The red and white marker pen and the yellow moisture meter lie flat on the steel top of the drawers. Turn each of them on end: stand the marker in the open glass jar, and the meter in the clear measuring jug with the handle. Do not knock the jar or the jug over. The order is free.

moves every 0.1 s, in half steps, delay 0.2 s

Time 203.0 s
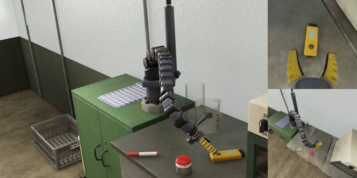C521 R558698571567574500507493401068e521636613

R510532500e498524496
hold
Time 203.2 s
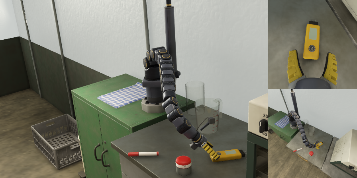C521 R561703571567574500508493401068e522642613

hold
hold
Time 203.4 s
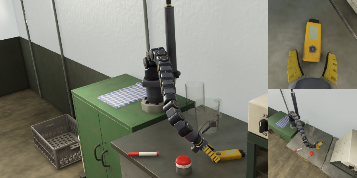C521 R562706571567574500507493401068e522646613

R500500500
R500500500500500500460
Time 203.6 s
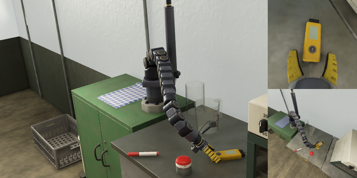C521 R562706571567574500507493401068e522646613

R500500500500500500460
R500500500498500499460
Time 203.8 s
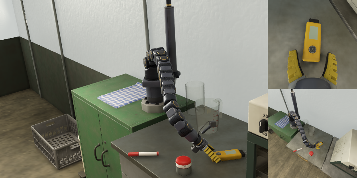C521 R562706571567574500507493401067e522646613

R500500500500500500490
R500488500502500501490
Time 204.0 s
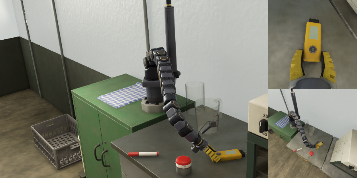C521 R562706571567574500507493401047e522646613

R500464503501500506490
R501436508501502513500
